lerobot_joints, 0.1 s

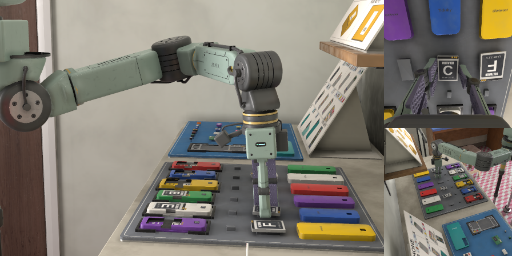R joints -26 104 89 97 -100 -86 -61, 723 -216 32, 8 -2 -100, -19 -98 0, 40. Torso joints 589. Base. Camera 551 -1239 369, 3 98 -19, 100 -3 1
{"j1.pos": -25.7, "j2.pos": 104.1, "j3.pos": 89.3, "j4.pos": 97.3, "j5.pos": -99.9, "j6.pos": -86.3, "j7.pos": -61.0, "grip.pos": 33, "t1.pos": 588.7, "forward.pos": 0.0, "left.pos": 0.0, "turn_left.pos": 0.0}

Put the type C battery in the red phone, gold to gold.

{"j1.pos": -25.7, "j2.pos": 104.1, "j3.pos": 89.3, "j4.pos": 97.3, "j5.pos": -99.9, "j6.pos": -86.3, "j7.pos": -61.0, "grip.pos": 29, "t1.pos": 588.7, "forward.pos": 0.1, "left.pos": -0.2, "turn_left.pos": 0.0}
